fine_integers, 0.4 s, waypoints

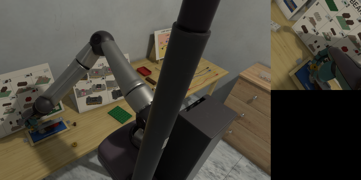R 542 285 837, -1 -1 -100, 93 37 -1, 17, tips 16 31 124, 24 62 125, 6 63 125, -10 43 56, -22 42 51. Base. Camera -186 386 1621, 53 -59 -61, -65 -74 14
54180,28542,83713,-17666,-25965,133,1705,1588,3068,12393,2377,6223,12495,584,6324,12530,-1028,4287,5569,-2192,4182,5106,0,0,0

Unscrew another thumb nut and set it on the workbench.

54075,28373,83746,-5947,-30786,-67,232,1603,4867,11793,2230,5423,12218,558,5331,12131,-1063,4239,5597,-2153,4178,5115,-3,8,0
